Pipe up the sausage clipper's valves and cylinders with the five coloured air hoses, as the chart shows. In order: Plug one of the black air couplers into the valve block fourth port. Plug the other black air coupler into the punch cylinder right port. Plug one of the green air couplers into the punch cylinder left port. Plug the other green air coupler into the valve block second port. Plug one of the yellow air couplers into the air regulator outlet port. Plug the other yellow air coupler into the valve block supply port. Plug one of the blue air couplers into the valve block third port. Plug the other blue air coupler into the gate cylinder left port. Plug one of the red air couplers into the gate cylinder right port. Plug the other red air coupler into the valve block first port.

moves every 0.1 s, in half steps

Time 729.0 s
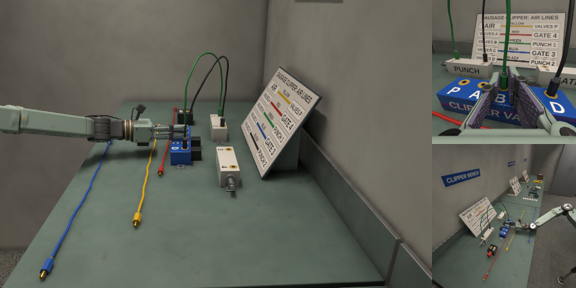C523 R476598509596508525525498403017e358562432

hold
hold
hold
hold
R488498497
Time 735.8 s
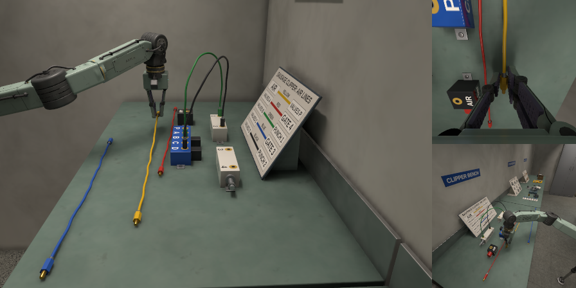C523 R451598557499600509400500492015e391562488

hold
R502486499494494492500
R504474503488484484500
R508474507483476473500e491466504
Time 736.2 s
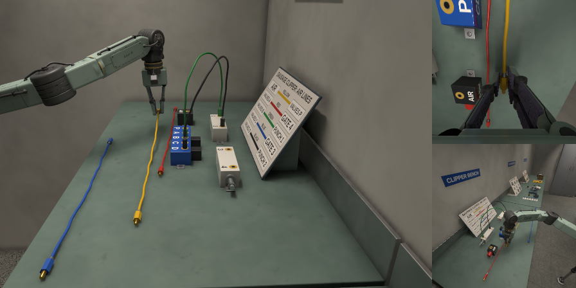C523 R451594557507600503401507485015e391559489

R516486510477468467500e490470503
R519492513475466461500e490474498
R521496516476466460500e490478494
R523498516477464458500e490478489
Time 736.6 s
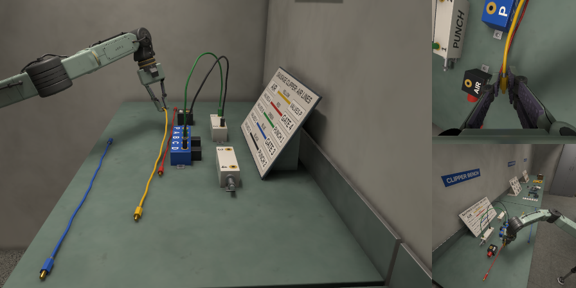C523 R455593560536593491414529458015e389553489

R526498516477464458500e496496487
R524496517476466458500e503514488
R525492519476466458500e503514488
R523490520476466458500e503516488
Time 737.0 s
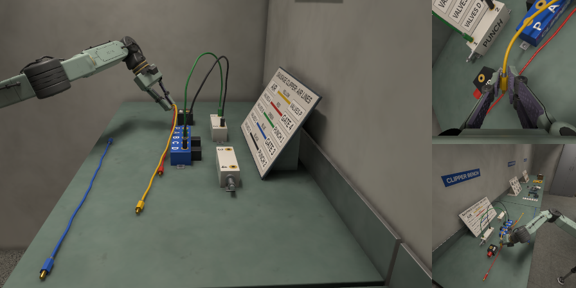C523 R461592564565575490440542432015e389554487

R522488518474464459500e500510487
R520486519473464462500
R520484519473464462500
R518486520473464462500e501516479
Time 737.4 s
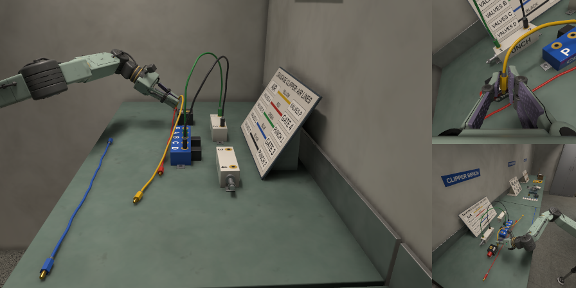C523 R465588568585552497473540412015e388554483

R518488520471464463500e502522477
R518490518471464463500
R517490516473464462500
R515492517471464463500
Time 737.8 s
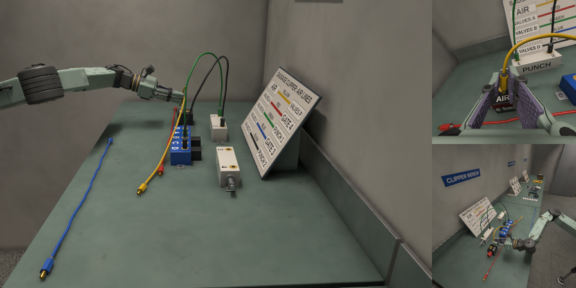C523 R469586572595528513506523403015e388557478

R517498516472464465500
R514500515474466468500
R511506510478472473500
R514514511487480482500
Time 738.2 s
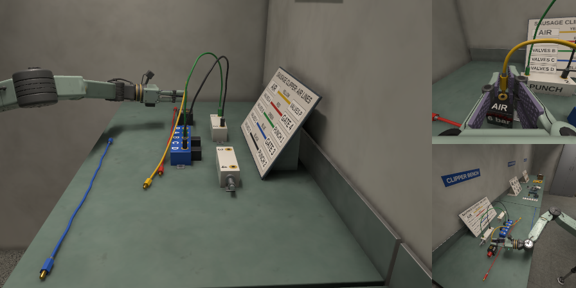C523 R472587574595510530530501405015e386558473

R519520511493490490500
R511514510498496496500
R503506507
hold
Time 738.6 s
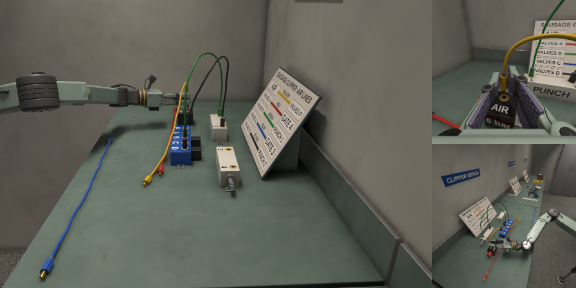C523 R473589576594508533534499406015e387561473

hold
hold
hold
R500506500499500498500
R502514499
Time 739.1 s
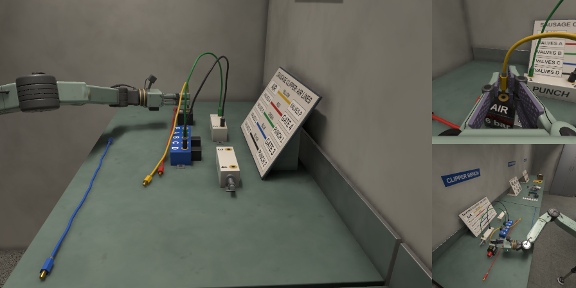C523 R474590576594508533533499406015e387561473

R502518499
R500514500
R500512500
R500514500
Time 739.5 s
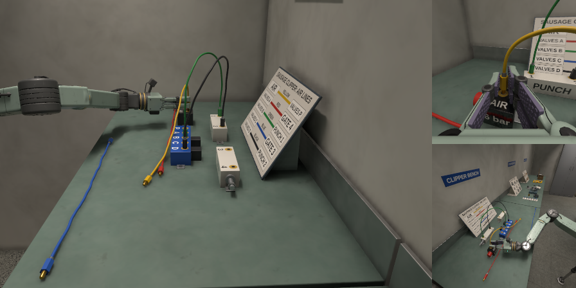C523 R474593576594507533533499406015e388564473

R500518500499500503500
R502522499
R502532499496500506500
R503538501497500508500
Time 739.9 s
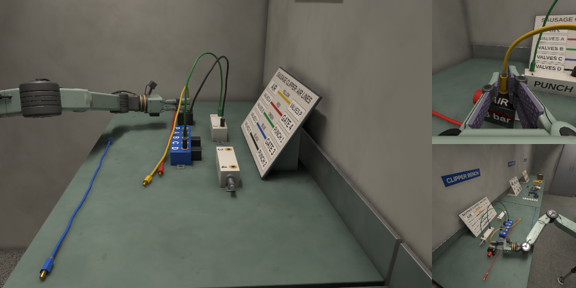C523 R474595576594507533534498406015e388566473

R504546500496500511500e503504507
R504554500494500512500e503504505
R504552500e503504505
R504546498e502502504
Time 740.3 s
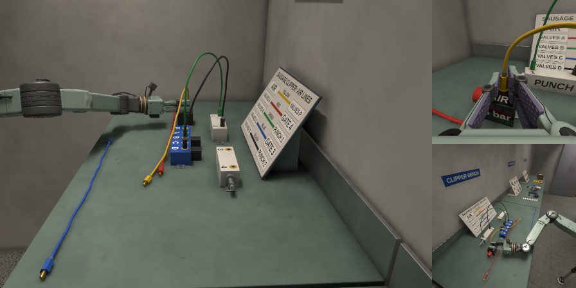C523 R474596576594507533534498406015e389566474

hold
hold
R504534498498500510500
R504522498499500507500
R502508499500500504500
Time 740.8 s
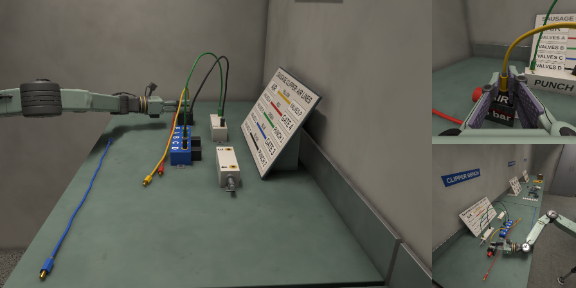C523 R474596576594507533534498406014e389566474

R501498497501500502500
R501494497
hold
hold
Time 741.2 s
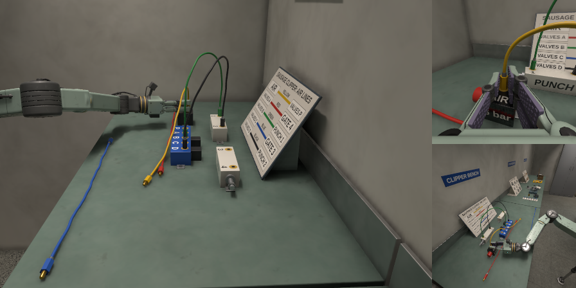C523 R474596576594508534534498406014e388565473

R500498500
hold
hold
hold
R500500500
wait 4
R500500500500500500513
hold
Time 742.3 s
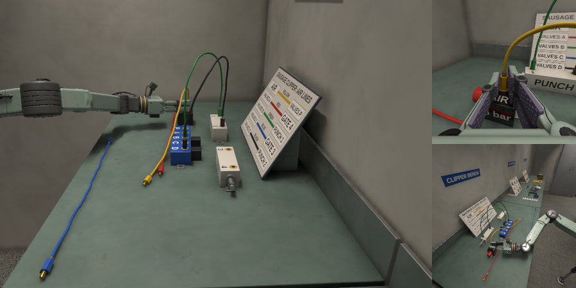C523 R474596576594508534534498406016e388565473

hold
hold
hold
hold
R487498495
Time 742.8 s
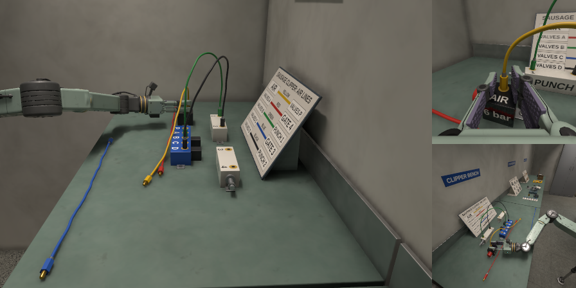C523 R474596576594508533534498406028e388565473

R460490486499500498500
R447484477499494494500
R457480474498480483500
R471478472497470475500
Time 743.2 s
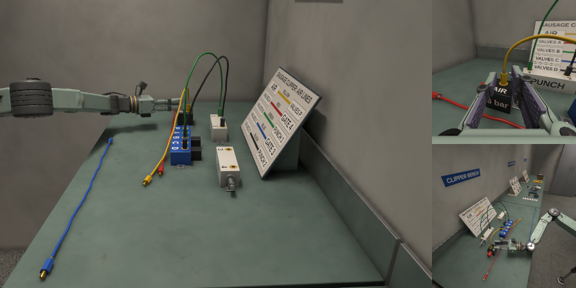C523 R465593572592503539539496408028e385564465

R476476465496468473500
R475470457494466474512
R475468448491466478500
R476468441488468479500
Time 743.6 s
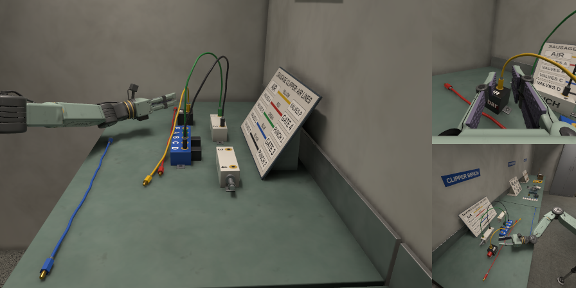C523 R460587563579490560558483420033e375569447

R476470436485470483500
R479474437483474488500
R481480438483478493500
R484482439484482494500
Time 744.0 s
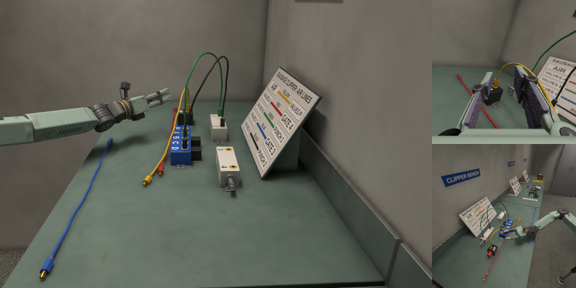C523 R455581550565491575570469436040e361577432

R486486443484484499500
R487488442482486500500
R486490438479488503500
R486494434477488507500
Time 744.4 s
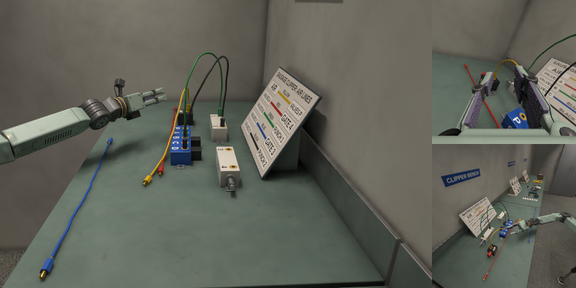C523 R452579537558501582576461448040e352589425

R485494427472486511500
R488498419467488514500
R488500415464490517500
R489504408459490522500
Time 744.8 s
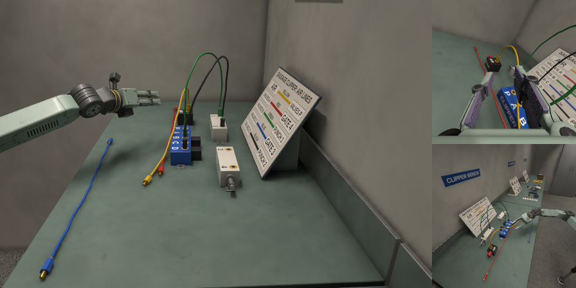C523 R450578520549526583583458464040e346584421

R492510406458490527500
R498514403454492529500
R502516402451496532500
R506520402449498533500
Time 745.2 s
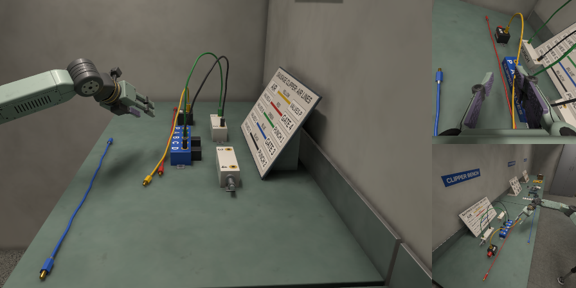C523 R449581500536560572592467481040e345567423

R510522400448498534500
R515524402447500532500
R520524404447502532500
R526526406446504530500e568460567
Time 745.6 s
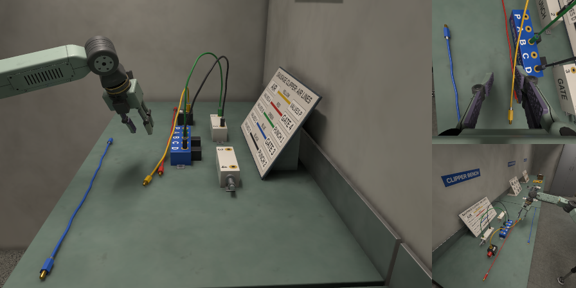C523 R452586478518588544598484490040e354552433

R530528410445506529500e572476572
R533532416443508525500
R530530432447510519500
R524532453455510513500
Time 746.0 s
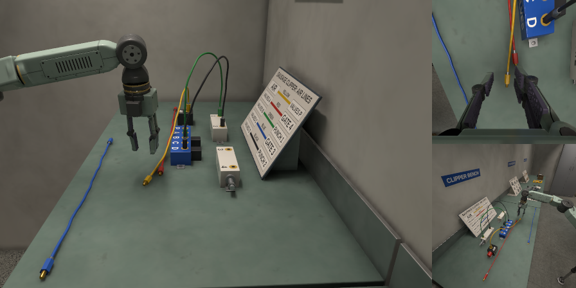C523 R458592461502600507599499488040e368549448

R516536474468506507500
R508534489481504502500
hold
R502504499
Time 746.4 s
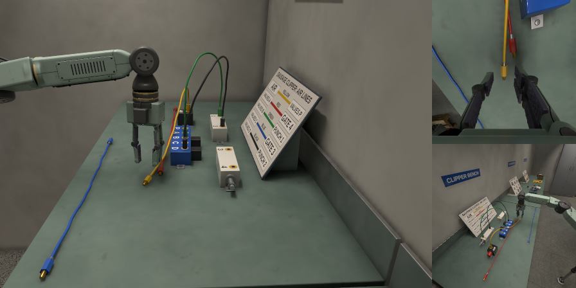C523 R460598457499600492599500485040e371549452

R500500500498500501500
hold
hold
R502520499500510500491
